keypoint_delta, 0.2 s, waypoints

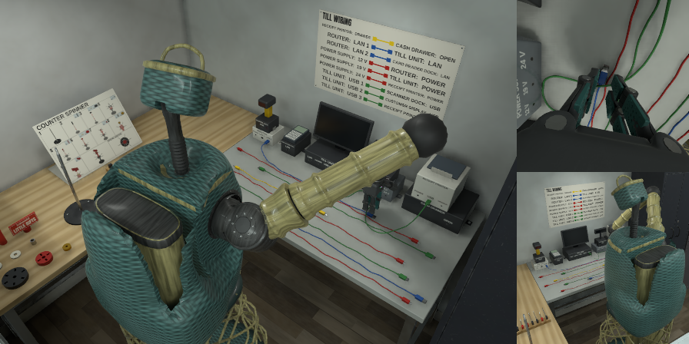R 426 1256 1239, 3 100 -2, -65 1 -76, 24. Base. Camera 1314, -2 65 76, 100 3 0

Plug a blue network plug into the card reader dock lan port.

R517513487499500500499500501 B500500500
